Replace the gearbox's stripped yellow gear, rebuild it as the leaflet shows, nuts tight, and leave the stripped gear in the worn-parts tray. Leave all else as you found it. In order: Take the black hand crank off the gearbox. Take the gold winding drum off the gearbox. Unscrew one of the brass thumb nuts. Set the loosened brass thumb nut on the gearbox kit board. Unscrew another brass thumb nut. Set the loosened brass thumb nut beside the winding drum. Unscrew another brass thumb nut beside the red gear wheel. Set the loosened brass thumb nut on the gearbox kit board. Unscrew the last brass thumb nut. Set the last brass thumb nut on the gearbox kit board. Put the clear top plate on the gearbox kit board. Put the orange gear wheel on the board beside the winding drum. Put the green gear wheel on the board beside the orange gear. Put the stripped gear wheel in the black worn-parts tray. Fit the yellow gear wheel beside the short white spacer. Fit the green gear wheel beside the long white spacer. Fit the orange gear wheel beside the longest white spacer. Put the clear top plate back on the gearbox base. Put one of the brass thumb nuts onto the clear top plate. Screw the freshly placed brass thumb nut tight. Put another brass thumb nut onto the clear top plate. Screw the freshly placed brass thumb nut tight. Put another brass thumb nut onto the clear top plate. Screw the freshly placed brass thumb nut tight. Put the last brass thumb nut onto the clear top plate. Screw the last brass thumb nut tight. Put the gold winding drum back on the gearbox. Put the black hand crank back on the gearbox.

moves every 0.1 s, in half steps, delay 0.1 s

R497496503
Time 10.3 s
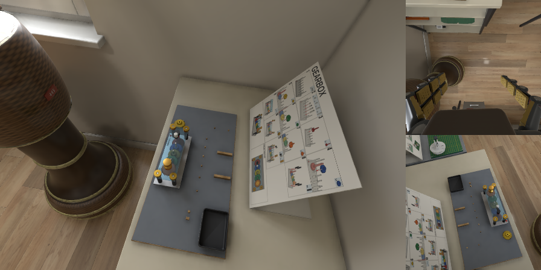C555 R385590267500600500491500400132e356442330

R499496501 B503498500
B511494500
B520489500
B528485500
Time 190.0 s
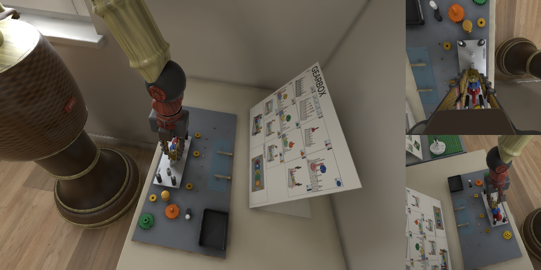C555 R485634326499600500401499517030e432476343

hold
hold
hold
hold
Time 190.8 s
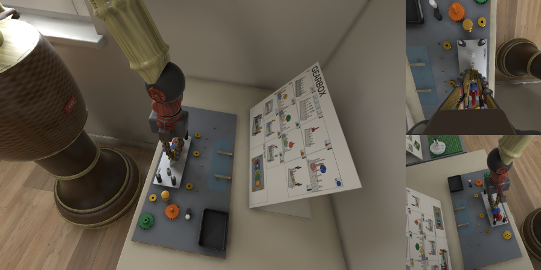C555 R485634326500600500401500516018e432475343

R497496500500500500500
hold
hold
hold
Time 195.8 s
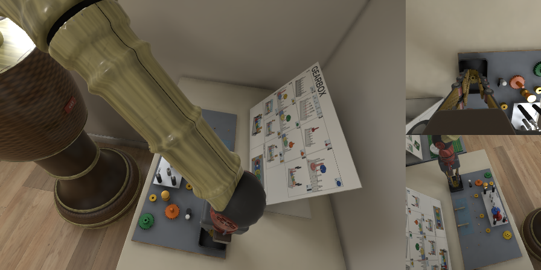C555 R517641271500600500401500517029e443510315

R497494503
hold
hold
hold
R497484503
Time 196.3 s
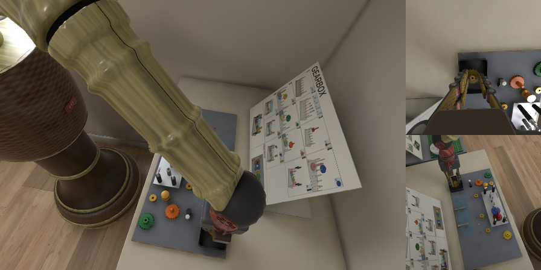C555 R517641271500600500401500517029e443510315

R497470503
R500448503
R497432505500500500525
R493426517
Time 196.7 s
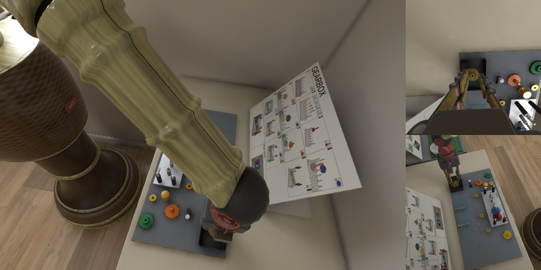C555 R517634271500600500401500517029e441502316

R488432532
R483450556
R475468577
R466486600
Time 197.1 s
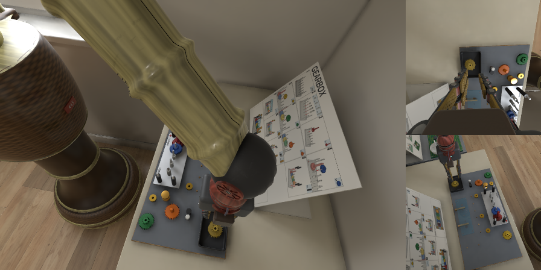C555 R514622280501600500401501517033e438489323

R464492616
R459496625
R459496628
R458496629
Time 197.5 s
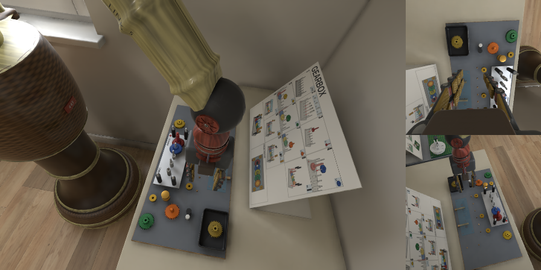C555 R506621305501600499401501517054e435477336

R458496629
R458496629
R459496628
R461498624
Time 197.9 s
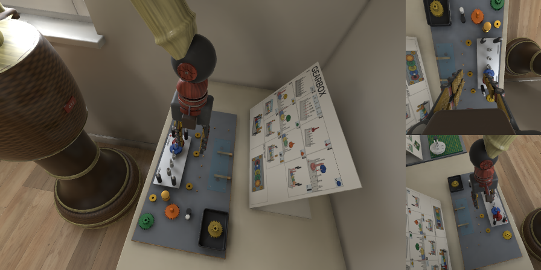C555 R497621334501600499401501517054e431469352

R459500620
R465510604
R471524585
R480544561
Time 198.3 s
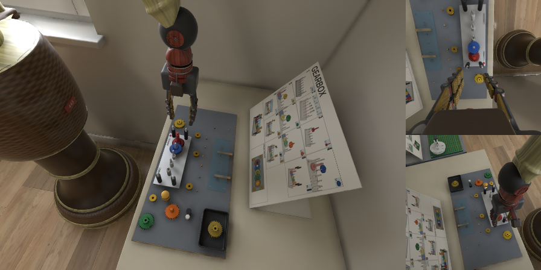C555 R489622358500600499401501517054e430467364

R487558539
R493560517
R496552504
R497536500
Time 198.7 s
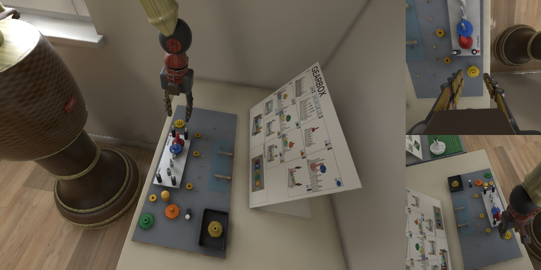C555 R487635366500600500401500517054e436476367

R497520500
R496506498
hold
R500496497
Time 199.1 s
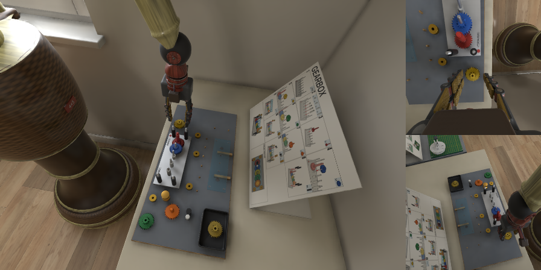C555 R487640366500600500401500517054e437478367

hold
hold
hold
R497496497
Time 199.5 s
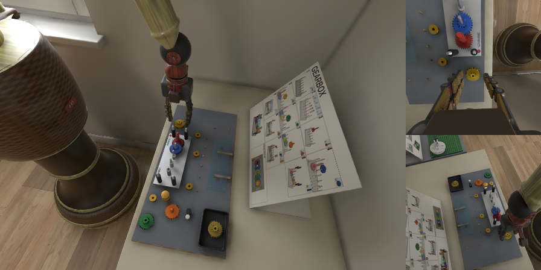C555 R487640366500600500401500517054e437478367

hold
R497498497
hold
hold
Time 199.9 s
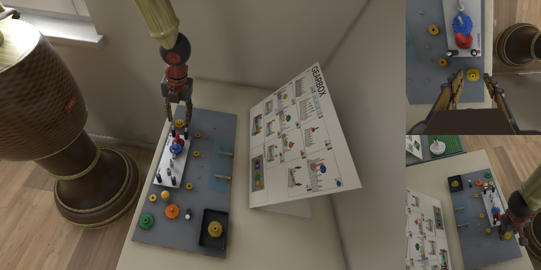C555 R487640365500600500401500517054e437478367

R499496499
R499498499
R499502499
R499508499
R499512499
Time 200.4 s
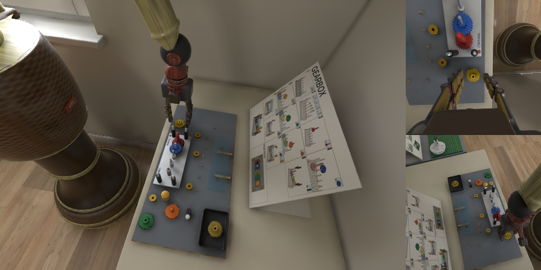C555 R487641365500600500401500517054e437479367

R499514499
R499510499
R499504499500500500482
hold
